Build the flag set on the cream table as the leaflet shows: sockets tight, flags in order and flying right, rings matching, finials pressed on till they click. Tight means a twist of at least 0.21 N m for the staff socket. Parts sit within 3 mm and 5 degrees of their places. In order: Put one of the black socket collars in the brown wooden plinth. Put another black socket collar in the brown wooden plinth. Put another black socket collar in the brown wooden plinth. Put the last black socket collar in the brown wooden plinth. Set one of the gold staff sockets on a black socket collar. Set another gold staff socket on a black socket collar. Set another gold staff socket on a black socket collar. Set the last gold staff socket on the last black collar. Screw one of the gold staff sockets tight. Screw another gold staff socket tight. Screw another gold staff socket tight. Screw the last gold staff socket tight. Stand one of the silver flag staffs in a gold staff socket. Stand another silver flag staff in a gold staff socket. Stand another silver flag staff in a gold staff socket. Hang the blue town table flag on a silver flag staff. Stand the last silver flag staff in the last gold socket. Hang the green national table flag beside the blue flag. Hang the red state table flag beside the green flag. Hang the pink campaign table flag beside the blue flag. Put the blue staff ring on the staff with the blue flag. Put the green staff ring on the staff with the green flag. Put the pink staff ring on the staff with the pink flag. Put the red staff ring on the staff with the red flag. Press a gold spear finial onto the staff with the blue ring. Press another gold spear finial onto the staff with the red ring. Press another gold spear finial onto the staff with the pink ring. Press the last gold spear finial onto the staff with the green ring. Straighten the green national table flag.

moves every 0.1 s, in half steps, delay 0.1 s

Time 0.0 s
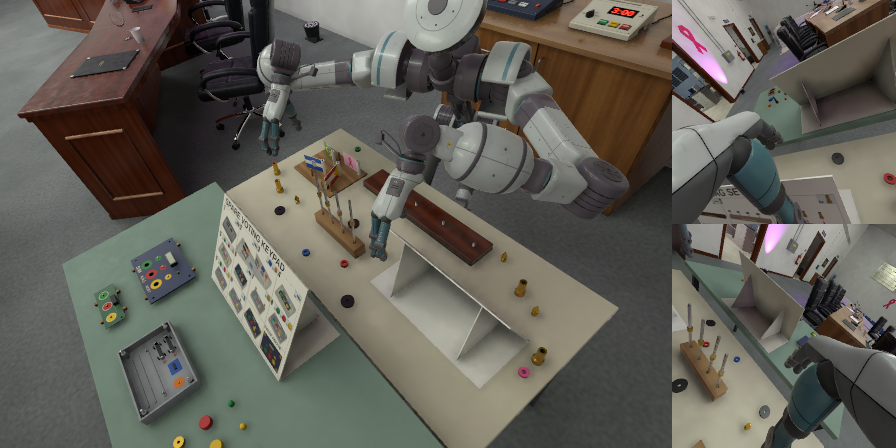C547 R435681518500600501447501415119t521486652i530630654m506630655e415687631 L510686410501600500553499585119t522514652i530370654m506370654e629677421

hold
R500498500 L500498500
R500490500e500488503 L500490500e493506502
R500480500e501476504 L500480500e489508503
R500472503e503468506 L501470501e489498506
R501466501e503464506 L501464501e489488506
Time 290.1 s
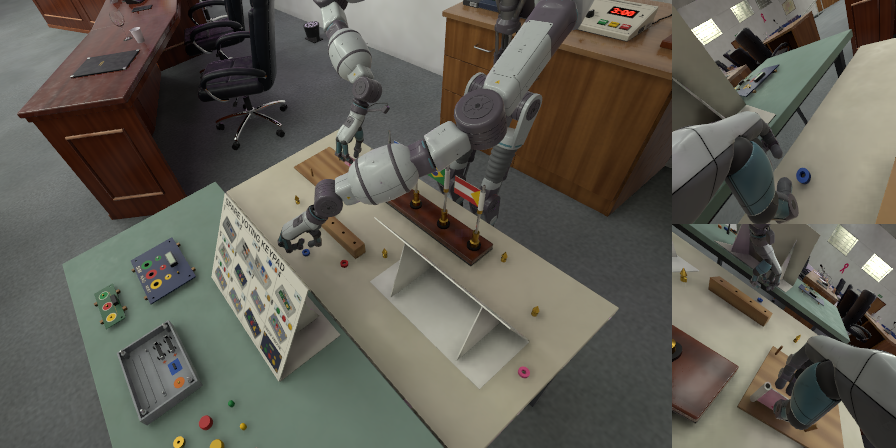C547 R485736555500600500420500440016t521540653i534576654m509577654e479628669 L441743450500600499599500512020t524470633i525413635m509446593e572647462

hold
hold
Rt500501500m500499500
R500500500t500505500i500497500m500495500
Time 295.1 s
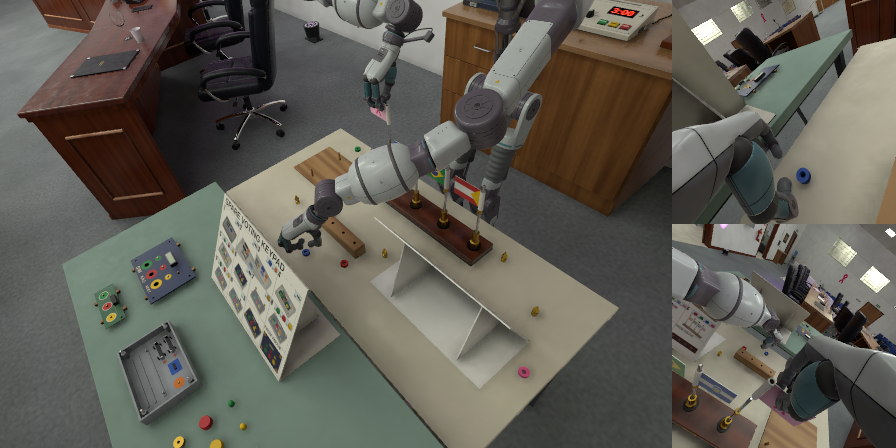C547 R515665524496600500422497437000t521549653i533567654m509565655e467600632 L441743450500600500599500512020t524470633i525413635m509446593e572647462

R500516497500494506500
R497512497
R496512499e500500500
R497512500
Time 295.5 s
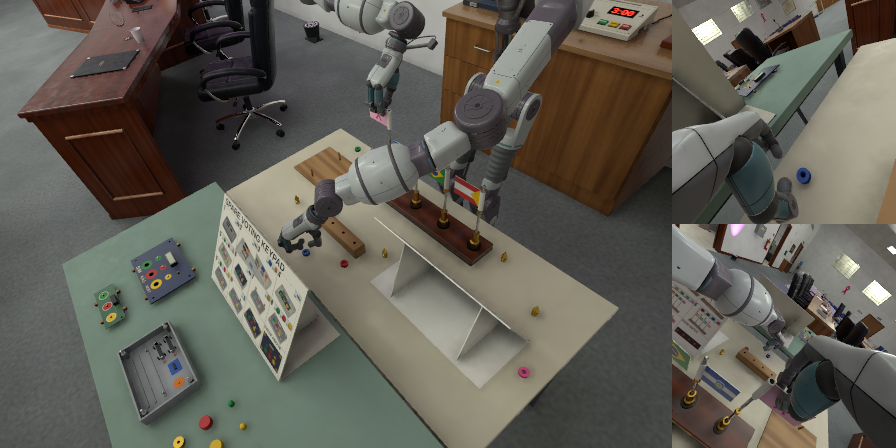C547 R515668523492600501426494433000t521549653i533567654m509565655e467602630 L441743450500600500599500512020t524470633i525413635m509446593e572647462

R500508500
hold
hold
R500502500
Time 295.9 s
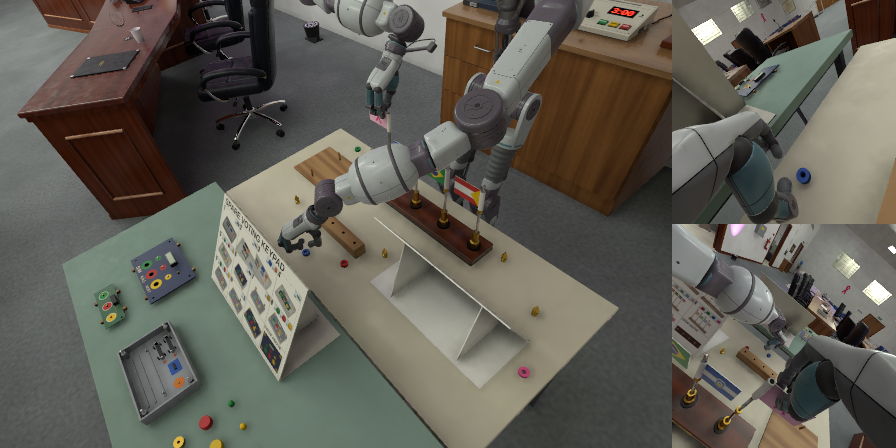C547 R515670523492600501426494433000t521549653i533567654m509565655e467602630 L441743450500600500599500512020t524470633i525413635m509446593e572647462

Rt499510497
R500500500
R500502500
R500514500
R500530500
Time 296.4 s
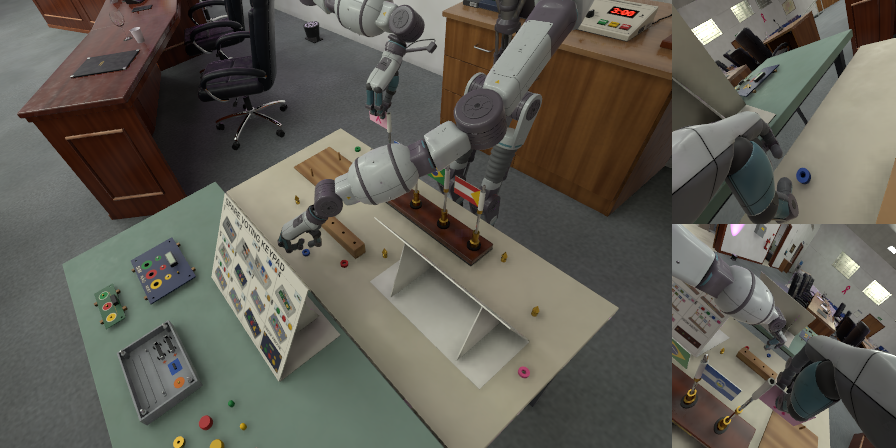C547 R515670523492600501426494433000t521549653i533567654m509565655e467603630 L441743450500600500599500512020t524470633i525413635m509446593e572647462

R500548500
R500560500e501532496
R500566500e501534496
R500562500e503534497
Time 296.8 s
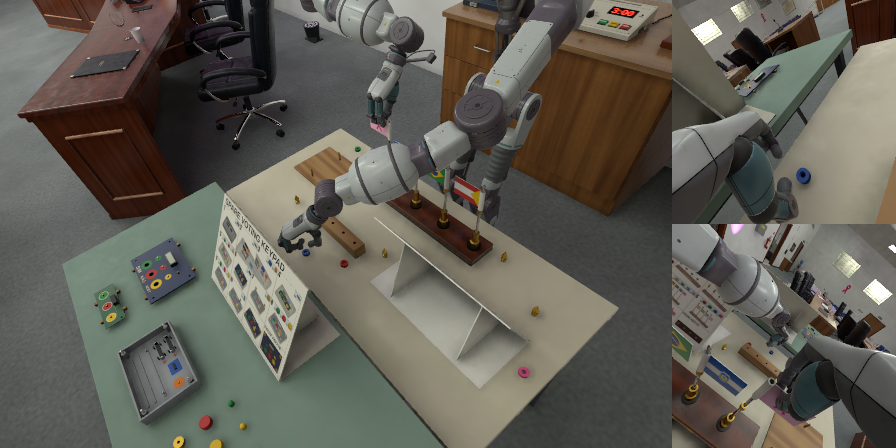C547 R515680523492600501426495433000t521549653i533567654m509565655e467608630 L441743450500600500599500512020t524470633i525413635m509446593e572647462

R500550500e504530499
R499534501e504520501
R500516500
R500506500
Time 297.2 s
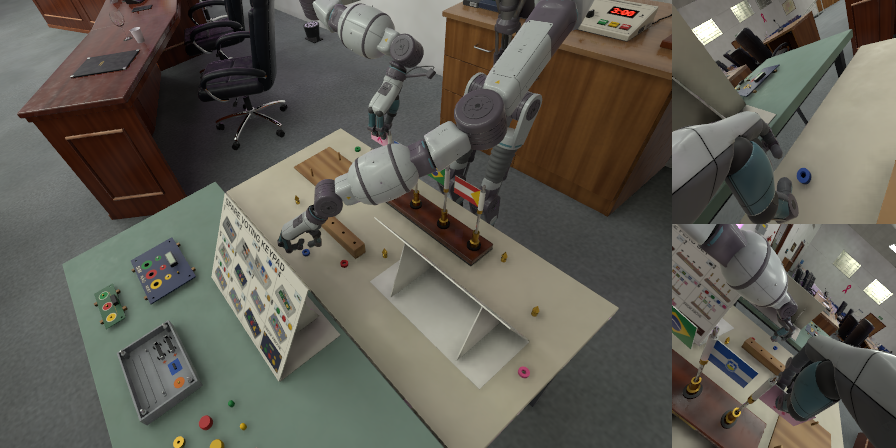C547 R515690523492600501426494433000t521549653i533567654m509565655e468614629 L441743450500600499599500512020t524470633i525413635m509446593e572647462

hold
hold
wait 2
L500514506
L499530513
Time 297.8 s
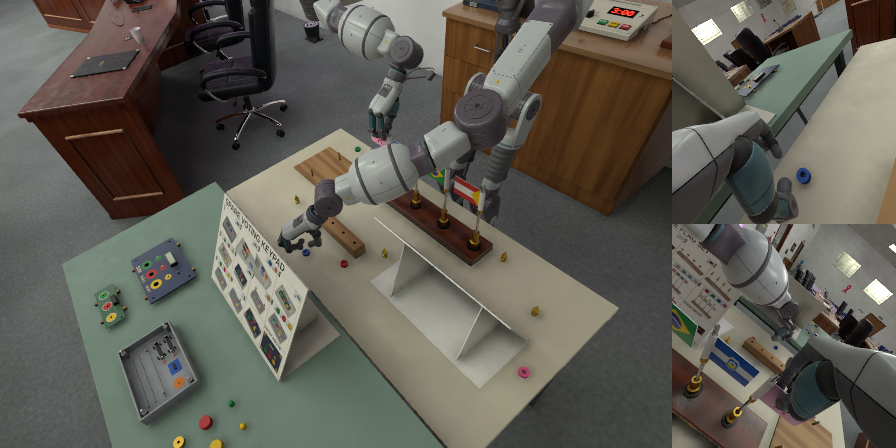C547 R515691523492600501426494433000t521549653i533567654m509565655e468615629 L441743450500600500599500512020t524470633i525413635m509446593e572647462

L497550520
L496556518501500501500
L497546514
L500530506
